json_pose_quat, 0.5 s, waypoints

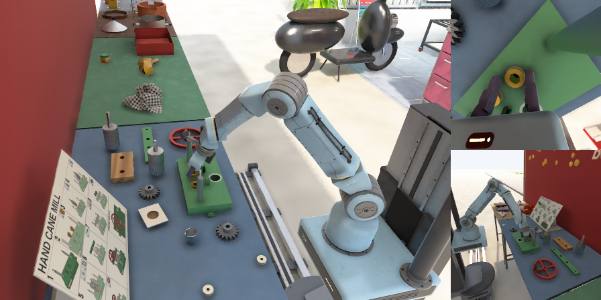R 509 -352 857, 33 -21 -92, -53 -85 0, 43. Base. Camera 686 677 1650, -22 -79 -57, -97 24 5
{"arm": {"position": [0.509, -0.352, 0.857], "rotation": [0.055, 0.942, -0.270, 0.193], "gripper": 0.043}, "base": [0.000, 0.000, 0.000]}

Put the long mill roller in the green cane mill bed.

{"arm": {"position": [0.508, -0.351, 1.005]}}
